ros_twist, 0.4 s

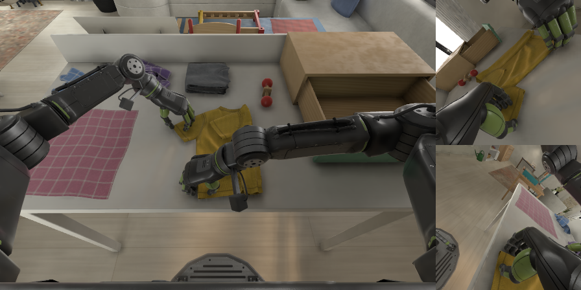R 315 44 866, 1 0 -100, 8 100 0, 29, tips 15 25 124, 21 69 125, 4 69 125, -13 70 122, -27 72 109. L 542 129 866, 0 1 -100, 8 100 1, 30, tips 15 -24 124, 21 -69 125, 4 -69 125, -13 -70 122, -27 -72 109. Base. Head 0 54. Camera 97 1 1375, 59 0 -81, 0 -100 0

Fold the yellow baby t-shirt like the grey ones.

right_twist: {linear: {x: -0.001, y: -0.001, z: -0.010}, angular: {x: 0.00, y: 0.00, z: 0.00}}
right_gripper: {position: 0.030}
right_thumb: {thumb_x: 0.000, thumb_y: 0.000, thumb_z: 0.000}
right_index: {index_x: 0.000, index_y: 0.000, index_z: 0.000}
right_middle: {middle_x: 0.000, middle_y: 0.000, middle_z: 0.000}
right_ring: {ring_x: 0.000, ring_y: 0.000, ring_z: 0.000}
right_little: {little_x: 0.000, little_y: 0.000, little_z: 0.000}
left_twist: {linear: {x: 0.000, y: 0.000, z: -0.009}, angular: {x: 0.00, y: 0.00, z: 0.00}}
left_gripper: {position: 0.030}
left_thumb: {thumb_x: 0.000, thumb_y: 0.000, thumb_z: 0.000}
left_index: {index_x: 0.000, index_y: 0.000, index_z: 0.000}
left_middle: {middle_x: 0.000, middle_y: 0.000, middle_z: 0.000}
left_ring: {ring_x: 0.000, ring_y: 0.000, ring_z: 0.000}
left_little: {little_x: 0.000, little_y: 0.000, little_z: 0.000}
cmd_vel: {linear: {x: 0.000, y: 0.000}, angular: {z: 0.000}}
head: {pan: 0.00, tilt: 0.00}
